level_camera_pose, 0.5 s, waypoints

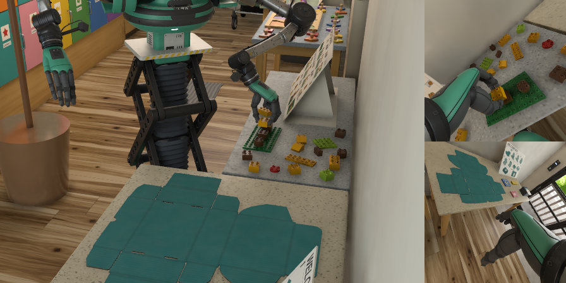R -412 602 1537, 0 100 0, 44 0 -90, 96, tips 15 -12 123, 21 106 124, 4 106 125, -13 107 122, -28 104 102. L 189 773 1759, -1 100 -2, -95 -1 32, 26, tips 15 -25 124, 23 -65 125, 7 -66 125, -10 -43 56, -22 -42 50. Base. Camera 843, 1 44 90, 100 -2 0
R397651634500600500544500410096t500500500i500500500m500500500r500500500l500500500 L547693690499600498405499532026t500500500i500500500m500500500r500500500l500500500 B500500500

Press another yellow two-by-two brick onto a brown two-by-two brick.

L548696690499600498405500530011t503470489i498516495m499515494r500501501
